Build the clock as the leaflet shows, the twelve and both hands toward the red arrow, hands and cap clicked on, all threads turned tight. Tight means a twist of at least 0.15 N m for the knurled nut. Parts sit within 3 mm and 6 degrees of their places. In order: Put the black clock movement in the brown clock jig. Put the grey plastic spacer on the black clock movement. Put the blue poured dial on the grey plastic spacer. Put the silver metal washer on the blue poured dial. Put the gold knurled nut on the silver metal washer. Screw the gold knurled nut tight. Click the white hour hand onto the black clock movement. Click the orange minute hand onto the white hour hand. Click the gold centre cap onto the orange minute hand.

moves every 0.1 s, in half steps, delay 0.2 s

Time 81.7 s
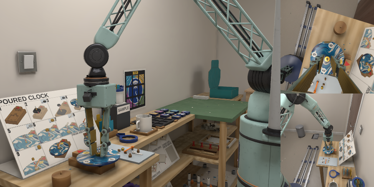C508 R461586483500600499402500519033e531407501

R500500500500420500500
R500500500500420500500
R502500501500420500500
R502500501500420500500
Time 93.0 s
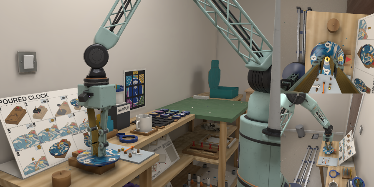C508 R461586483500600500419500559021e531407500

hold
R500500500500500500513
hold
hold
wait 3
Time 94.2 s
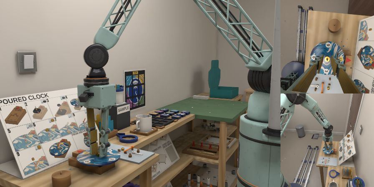C508 R461586483500600500418500557035e531407500

hold
hold
hold
R500500500500500500465
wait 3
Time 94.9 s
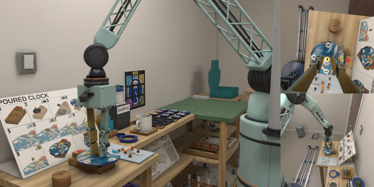C508 R461586483500600500418500557022e531407500

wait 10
R500500500500500500513
hold
hold
hold
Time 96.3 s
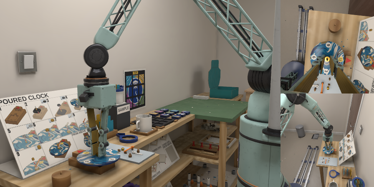C508 R461586483500600500418500557022e531407500

hold
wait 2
R500500500500498500500
R500500500500496500500
hold
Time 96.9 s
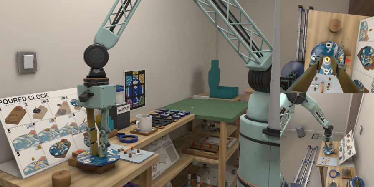C508 R461586483500600500418500557035e531407500

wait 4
R500500500500500500465
hold
hold
hold
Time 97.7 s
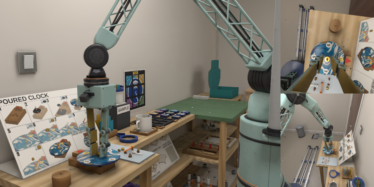C508 R461586483500600500417500556029e531407500

hold
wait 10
R500500500500504500500
R500500500500512500500
R500500500500518500500
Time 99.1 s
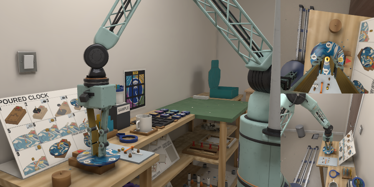C508 R461586483500600500418500557021e531407500

R500500500500520500500
R500500500500500500500
hold
hold
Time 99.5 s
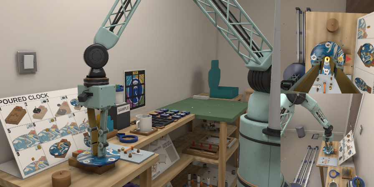C508 R461586483500600500422500563022e531407500

hold
hold
R500500500500500500513
hold
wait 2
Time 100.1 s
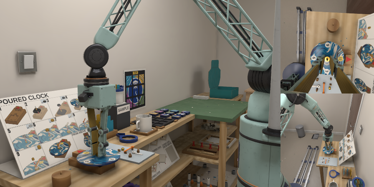C508 R461586483500600500421500561025e531407500

hold
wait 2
R500488500
R502474501500498500500
R507454505499490502500
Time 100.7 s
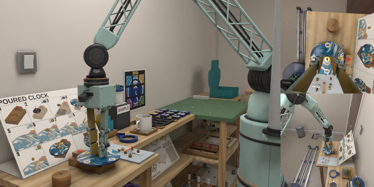C508 R461585483500600500421500561035e531407501

R514444509499478502483
R529454519501462503500
R543476528501448503500
R551496536501440503500
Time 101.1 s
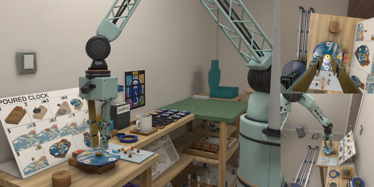C508 R463576484498600499414499552033e539399503

R557504538502438501500
R557510536503438499500
R557512538503438497500
R556510539503438497500
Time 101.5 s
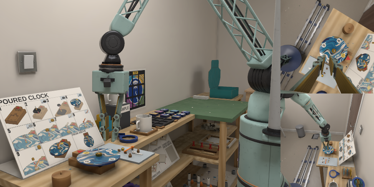C508 R475575492496600499401496509018e546394508

R557512538503438499500
R557516538503438497500
R555518537505438498500
R552524534503438497500
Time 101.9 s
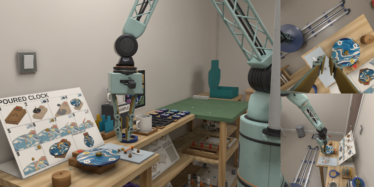C508 R487578500496600498407496463018e549391512

R550530531503438497500
R541540528504440495500
R533540520504446495500
R519534513502460494500
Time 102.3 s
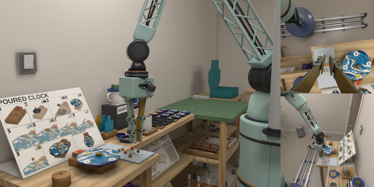C508 R498583507497600499434497425018e547392515

R511522506501476496500
R502510501501490498500
hold
hold
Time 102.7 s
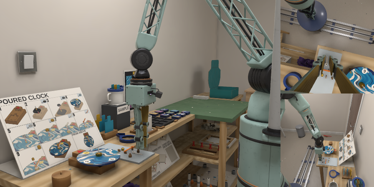C508 R501590510500600499456499410018e543395515

hold
R500504500
R500510500
R500516500502500501500
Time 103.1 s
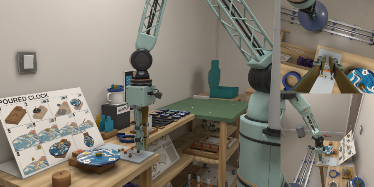C508 R501590509500600499456500410018e542395515

R500520500
R500522500
R500520500
R500514500
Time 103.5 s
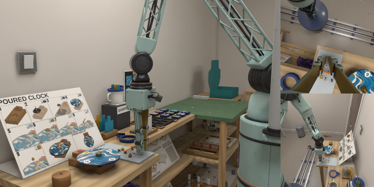C508 R501595510500600500456500410018e539398514

R500510500
R500506500
hold
hold
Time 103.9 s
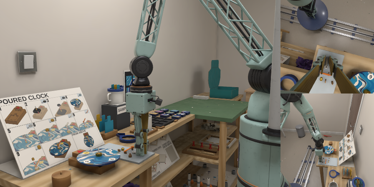C508 R501597509500600500456500410018e537400514

R500500500500500500482
hold
hold
hold
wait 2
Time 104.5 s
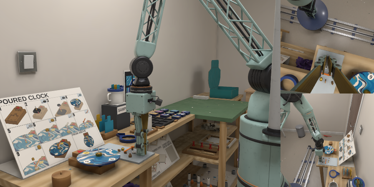C508 R501597509500600500456500410009e537400514

hold
hold
R500492500
R500482500500498500500
R500474500500484500500
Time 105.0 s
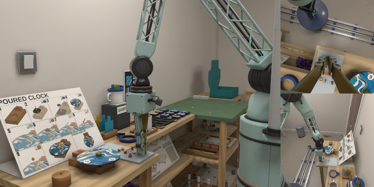C508 R501595509500600500456500410008e537399514

R500472500500470500500
R500478500501454498500
R500486500501442498500
R496492499500436500500
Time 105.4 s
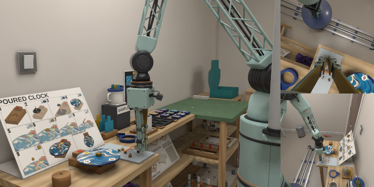C508 R501590509500600500476500403008e542395515

R496492499500436500500
R496492501500436500500
R496494501500436500500
R494494500500436500500
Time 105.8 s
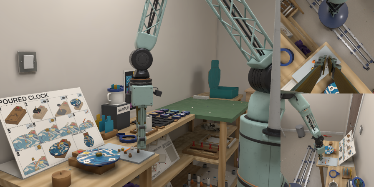C508 R500589509500600500525500403008e544394515

R492498499500436500500
R492502499500436500500
R492504499500436500500
R494506500500436500500
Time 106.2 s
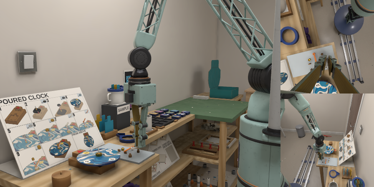C508 R499588509500600500572500430008e543394515

R496508501500436500500
R497510501500436500500
R499510502500436500500
R500510500500436500500
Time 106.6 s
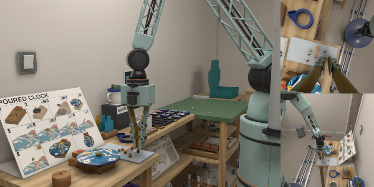C508 R498590509500600500596500472008e542396515

R500510500499436502500
R500510500500440500500
R500512500500446500500
R498518499500464500500
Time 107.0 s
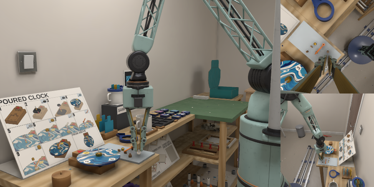C508 R498592509500600500598500519008e540397515

R500522500500482500500
R500518500500492500500
R500510500500496500511
hold
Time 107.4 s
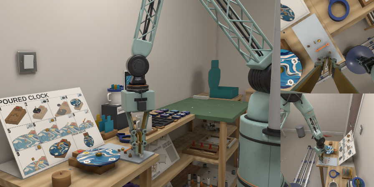C508 R498596509500600500595499532008e536400514

hold
hold
hold
hold
